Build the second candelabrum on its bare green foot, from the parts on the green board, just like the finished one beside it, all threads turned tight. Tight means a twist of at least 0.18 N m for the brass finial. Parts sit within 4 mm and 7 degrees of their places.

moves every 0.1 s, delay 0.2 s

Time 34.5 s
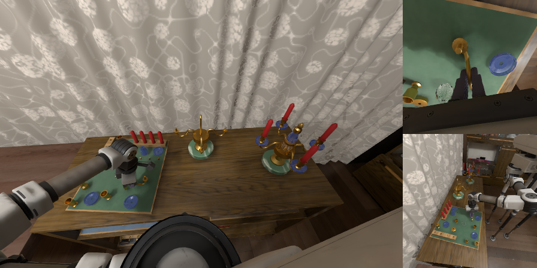C547 R425657320480598493534500406008e407568244

hold
R500491509501497500500
R500482520501493500500
R500478534502489499500
R501476544502486499500
R507474547503485499500
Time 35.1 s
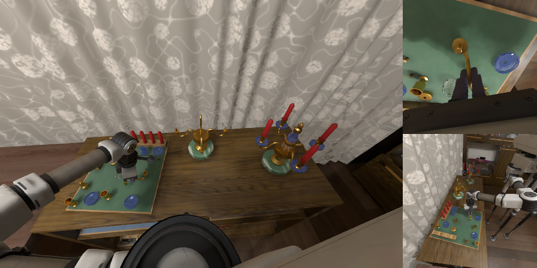C547 R425652326480598493541501409008e407567247

R514472545503485499500
R522471540503484499500
R529470536502484499500e510494535
R532469533502485499500
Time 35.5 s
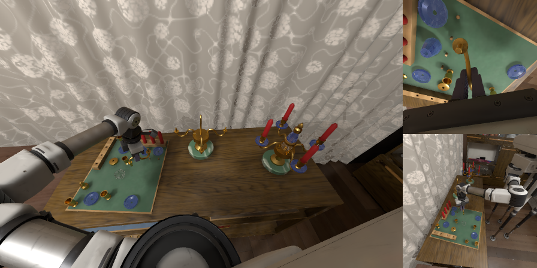C547 R428642343484598493558503419008e409565263

R534469531502485499500
R536469529502484499500
R538470527502484498500
R539471526502484499500
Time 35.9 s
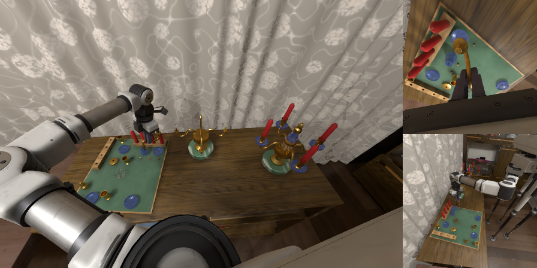C547 R444627359488599492578505437008e414561279

R541473525502484499500
R543477525501484499500
R545481525501484498500
R548488525501484498500
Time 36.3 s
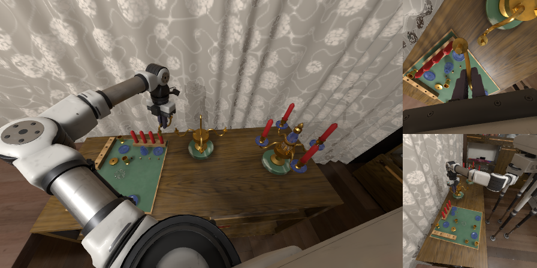C547 R462615370492599492591504458008e423556293

R549494525501484499500
R549502525501484499500
R548508524501485499500
R544518521501486499500
